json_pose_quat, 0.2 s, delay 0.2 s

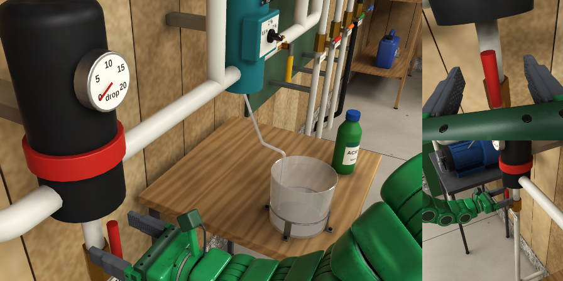R 373 795 227, 70 71 0, 71 -70 4, 79. Camera -129 776 691, 83 -22 -51, -26 -97 1
{"arm": {"position": [0.373, 0.795, 0.227], "rotation": [0.261, -0.646, -0.284, -0.659], "gripper": 0.079}}

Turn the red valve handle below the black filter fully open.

{"arm": {"position": [0.317, 0.742, 0.228], "rotation": [0.258, -0.647, -0.282, -0.660], "gripper": 0.094}}
